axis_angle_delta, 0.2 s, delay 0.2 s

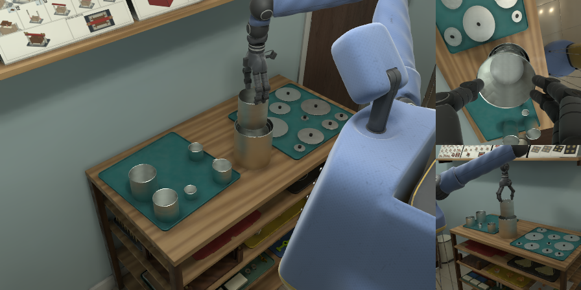R 642 -406 1178, 0 0 -100, -86 50 0, 87, tips 0 -57 177, 15 53 178, -15 53 178. Base. Camera -160 812 2081, 49 -61 -63, -78 -62 -1

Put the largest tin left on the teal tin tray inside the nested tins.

position: -0.3 -0.4 -4.3; gripper: 7.3; thumb: 0.0 3.3 -0.5; index: 0.0 -2.6 -0.4; middle: 0.0 -2.6 -0.4
base: 0.0 0.0 0.0
